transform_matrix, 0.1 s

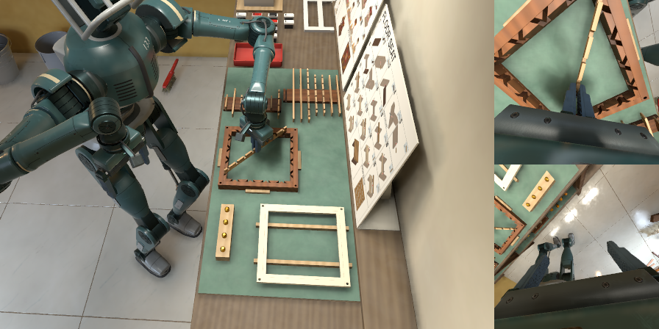R 360 -298 1188, 0 0 -100, 0 -100 0, 110. L 451 138 916, 0 2 -100, -96 27 1, 5. Base. Camera 972 -673 2057, -35 51 -79, 84 55 -2
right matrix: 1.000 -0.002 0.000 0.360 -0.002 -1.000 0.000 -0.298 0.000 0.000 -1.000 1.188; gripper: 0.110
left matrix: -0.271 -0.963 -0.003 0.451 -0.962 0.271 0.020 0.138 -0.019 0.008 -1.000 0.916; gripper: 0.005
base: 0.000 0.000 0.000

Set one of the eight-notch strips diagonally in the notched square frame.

left matrix: -0.267 -0.964 0.001 0.450 -0.964 0.267 0.008 0.137 -0.008 0.001 -1.000 0.912; gripper: 0.000
